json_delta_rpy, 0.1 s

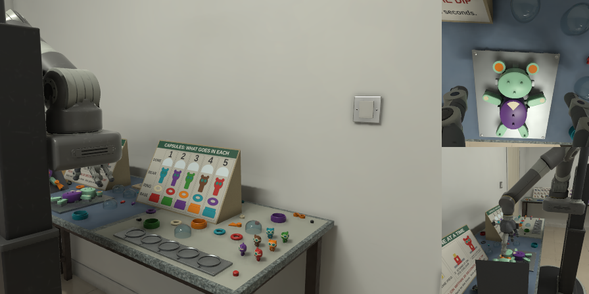R 316 445 89, 0 0 -100, 8 -100 0, 152, tips 0 -88 178, 30 125 157, 0 89 178, -30 124 157. Base. Camera -376 -929 441, 73 67 -15, 67 -74 1

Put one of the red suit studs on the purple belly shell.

{}
